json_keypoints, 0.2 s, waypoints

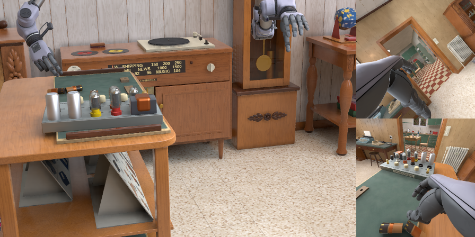R 270 -587 118, -15 48 -86, 97 24 -4, 36, tips 15 21 125, 23 72 125, 5 72 125, -11 40 66, -27 37 60. L 455 281 250, 59 4 -80, -80 5 -59, 96, tips 15 12 123, 26 -105 124, 5 -106 125, -16 -106 122, -40 -102 103. Base. Camera 2304 -29 573, -95 -4 -31, -4 100 -2
{"right": {"points": [288.1, -644.0, 221.6, 242.2, -593.3, 119.1, 296.8, -580.0, 116.7], "thumb": [15.3, 21.2, 124.7], "index": [22.8, 72.5, 125.3], "middle": [5.0, 72.5, 125.1], "ring": [-11.3, 39.8, 66.4], "little": [-27.0, 37.2, 59.7]}, "left": {"points": [383.4, 277.0, 346.6, 408.1, 284.3, 215.8, 501.4, 278.5, 284.6], "thumb": [15.0, 12.0, 123.1], "index": [25.9, -105.4, 124.4], "middle": [5.0, -106.2, 125.3], "ring": [-16.1, -106.3, 121.7], "little": [-39.7, -102.0, 103.2]}, "base": [0.0, 0.0, 0.000]}

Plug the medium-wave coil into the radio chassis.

{"right": {"points": [259.2, -682.8, 203.4, 210.4, -618.7, 110.2, 265.6, -614.2, 101.2], "thumb": [15.4, 21.2, 124.7], "index": [23.0, 72.0, 125.0], "middle": [5.0, 71.9, 125.3], "ring": [-11.6, 39.7, 65.9], "little": [-27.1, 37.1, 59.7]}, "left": {"points": [383.4, 276.9, 346.6, 408.1, 284.4, 215.8, 501.4, 278.6, 284.5], "thumb": [15.0, 11.9, 123.1]}, "base": [0.0, -0.1, 0.000]}
